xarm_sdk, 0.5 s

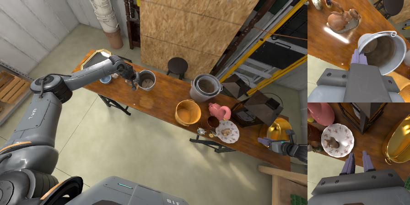R 423 -662 933, 35 8 -94, 34 -94 5, 26. L 625 258 955, 36 -6 -93, 25 -95 16, 5. Base. Camera 214 15 1664, 35 10 -93, 26 -96 0
right.set_servo_cartesian([422.7, -662.3, 932.9, 177.1, -20.6, 21.1])
right.set_gripper_position(235)
left.set_servo_cartesian([625.1, 258.1, 955.1, 170.1, -19.4, 18.1])
left.set_gripper_position(41)
base.move(0.0, 0.0, 0.0)

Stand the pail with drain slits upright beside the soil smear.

right.set_servo_cartesian([422.9, -662.2, 932.9, 177.2, -20.6, 21.1])
left.set_servo_cartesian([641.8, 263.6, 924.4, 171.4, -5.7, 28.1])
left.set_gripper_position(0)
base.move(0.2, 0.0, 0.0)
